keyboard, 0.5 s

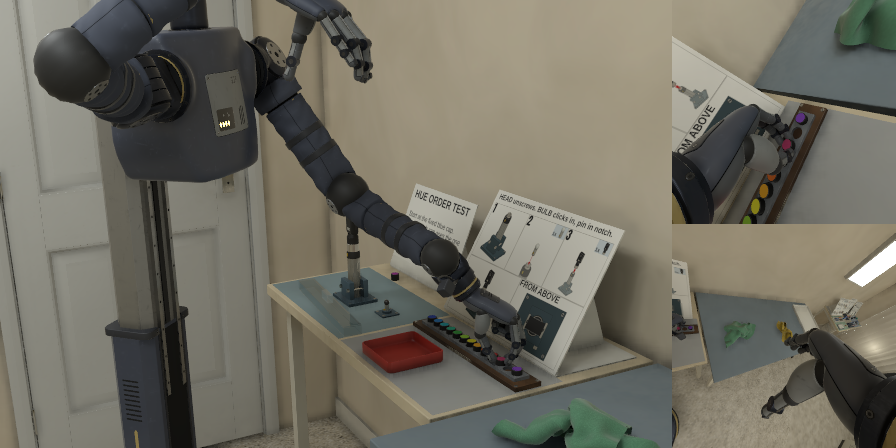R -18 101 1239, 0 100 0, 92 0 -39, 96, tips 15 -12 123, 21 106 124, 4 106 125, -13 107 122, -28 104 102. L 283 674 1528, 4 100 0, -98 4 21, 12, tips 15 -35 123, 24 -63 125, 6 -62 125, -11 -43 56, -22 -42 51. Base. Camera 705, -1 25 97, 100 4 0

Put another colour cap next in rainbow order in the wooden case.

L> z15 thumb -1 22 5 index 1 -16 2 middle 0 -16 3 ring 0 1 2
